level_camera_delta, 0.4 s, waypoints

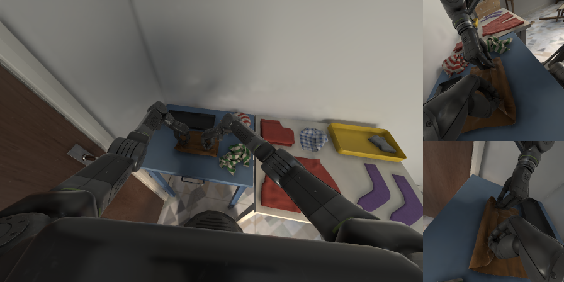R -20 674 428, -6 97 -24, -93 3 38, 0, tips 16 46 122, 21 56 125, 2 48 122, -11 43 56, -22 41 51. L -164 668 458, -2 97 -24, -100 -3 -3, 0, tips 20 -47 121, 24 -61 126, 6 -51 122, -10 -40 59, -22 -41 53. Base. Head 5 55. Camera 1477, 0 82 57, 100 0 0

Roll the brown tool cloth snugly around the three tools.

R500501500500500500501t503526485i499481492m503491495r500500500l501499501 L493499501500500500530t495522504i500492500m500482504r500500506l501501505 B500500500
